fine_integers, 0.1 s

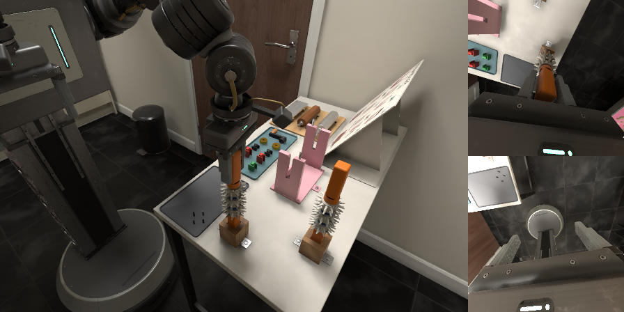R 372 -107 335, 0 0 -100, 0 -100 0, 110. L 646 82 227, 0 0 -100, 7 -100 0, 38. Base. Camera 856 -218 562, -44 64 -63, 83 56 -1
37241,-10661,33501,31415,-15,-8,11000,64574,8196,22677,31392,1129,-20,3767,0,0,0

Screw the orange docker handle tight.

37229,-10634,33548,31417,-15,-1,11000,64610,8217,22662,30258,8448,-17,3767,-5,0,0
